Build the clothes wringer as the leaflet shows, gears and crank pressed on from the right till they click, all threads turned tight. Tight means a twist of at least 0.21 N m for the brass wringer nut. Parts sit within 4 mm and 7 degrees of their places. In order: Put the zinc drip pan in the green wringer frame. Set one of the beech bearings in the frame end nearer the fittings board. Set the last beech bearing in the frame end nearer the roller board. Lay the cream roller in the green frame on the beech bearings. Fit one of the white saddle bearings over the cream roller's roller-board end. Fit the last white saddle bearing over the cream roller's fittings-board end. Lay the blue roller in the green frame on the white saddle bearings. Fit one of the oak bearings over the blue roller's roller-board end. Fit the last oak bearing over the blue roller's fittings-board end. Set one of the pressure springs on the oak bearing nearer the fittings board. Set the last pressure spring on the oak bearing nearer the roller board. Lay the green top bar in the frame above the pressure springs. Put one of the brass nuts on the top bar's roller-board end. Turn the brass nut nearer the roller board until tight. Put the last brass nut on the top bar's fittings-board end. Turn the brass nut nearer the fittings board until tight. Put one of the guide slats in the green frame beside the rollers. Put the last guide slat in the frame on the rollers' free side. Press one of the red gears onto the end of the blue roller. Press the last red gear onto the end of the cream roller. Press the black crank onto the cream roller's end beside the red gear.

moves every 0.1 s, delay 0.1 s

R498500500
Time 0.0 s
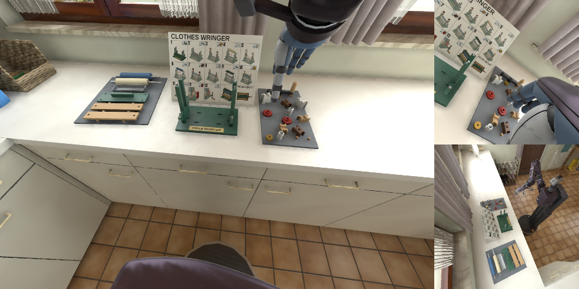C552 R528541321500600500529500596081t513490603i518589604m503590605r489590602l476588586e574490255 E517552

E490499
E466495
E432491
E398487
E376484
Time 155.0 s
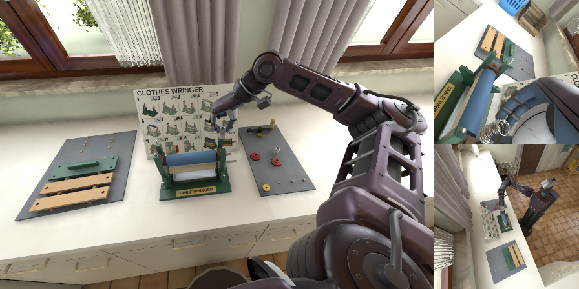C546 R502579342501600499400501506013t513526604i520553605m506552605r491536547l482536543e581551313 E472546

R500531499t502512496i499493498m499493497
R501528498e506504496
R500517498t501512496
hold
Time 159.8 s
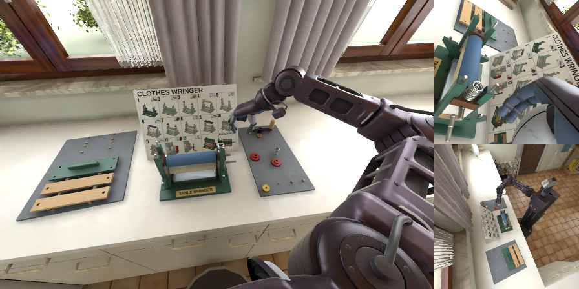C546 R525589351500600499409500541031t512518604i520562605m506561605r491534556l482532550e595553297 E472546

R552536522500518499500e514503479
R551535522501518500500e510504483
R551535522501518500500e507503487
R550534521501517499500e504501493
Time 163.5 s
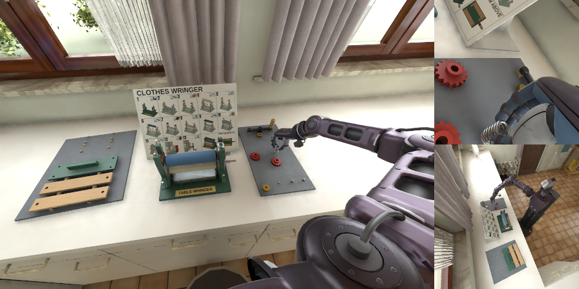C546 R566624369500600500439500579013t512526604i520551605m505552605r492534549l482534544e599555292 E472546

R469460490500495500500
R457461487500493500500
R448461484500491500500
R444460483500490500500r500501499
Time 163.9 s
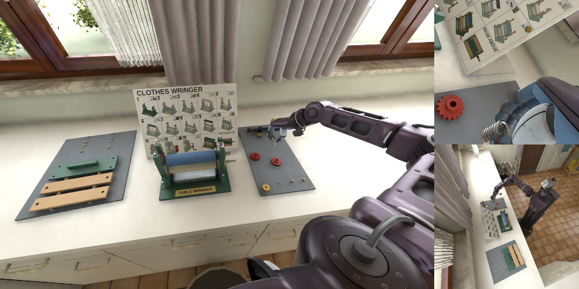C546 R554609365500600500433500574013t512526604i520551605m505552605r492535547l482535543e599553291 E472546

R443460482499490500500
R444460483499490501500
R444460483499490501500
R442460482500490501500
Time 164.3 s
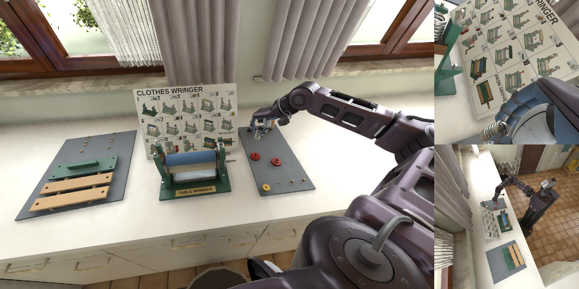C546 R533593359500600500424500565013t512526604i520551605m505552605r492535547l482535543e595553297 E472546

R441463482500490500500
R440468481500489500500
R437475480500487500500
R435483479500485500500
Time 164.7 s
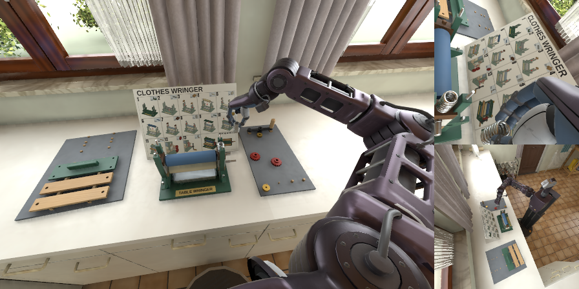C546 R510580352500600500415500553013t512526604i520551605m505552605r492535547l482535543e584553310 E472546

R433490479500484500500
R432495479499483501500
R432498479499482501500
R432500478500482501500
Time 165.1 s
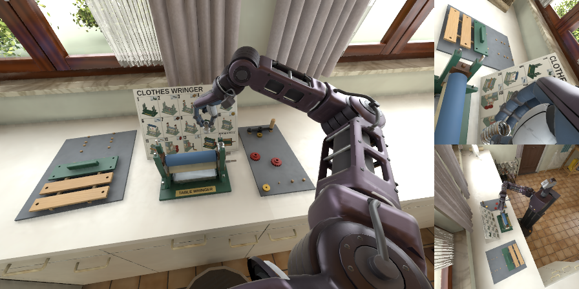C546 R484576344500600499406500534013t512526604i520551605m505552605r492535547l482535543e564554323 E472546

R434500478501483500500
R438500479501484500500
R447500482500486500500
R461503486500490501500
